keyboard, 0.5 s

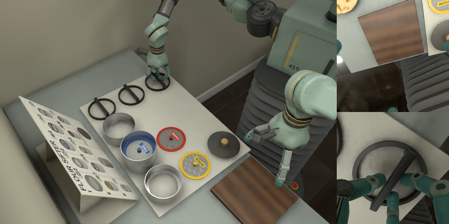R -41 897 946, 0 100 0, 79 0 61, 22, tips 0 -19 146, 17 10 146, -16 9 146. L 289 655 400, 0 100 0, -79 0 62, 142, tips 0 82 147, 71 -41 147, -71 -41 147. Base. Camera 1795, 0 77 64, 100 -1 0

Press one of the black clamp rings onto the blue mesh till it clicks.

R> r1 x22 thumb 0 7 -3 index -7 -4 -3 middle 7 -4 -3
